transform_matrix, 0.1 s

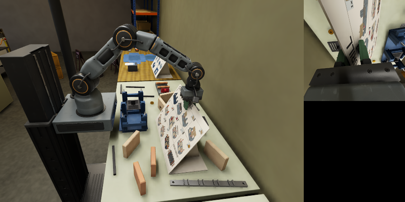R 578 -104 238, -3 0 -100, -100 -3 3, 23. Base. Camera 314 -783 682, 9 86 -51, 100 -10 2
matrix: 0.029 -0.999 -0.035 0.578 -1.000 -0.029 0.002 -0.104 -0.003 0.035 -0.999 0.238; gripper: 0.023
base: 0.000 0.000 0.000

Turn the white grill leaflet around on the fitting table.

matrix: 0.029 -0.999 0.018 0.570 -1.000 -0.029 -0.001 -0.104 0.001 -0.018 -1.000 0.240; gripper: 0.000
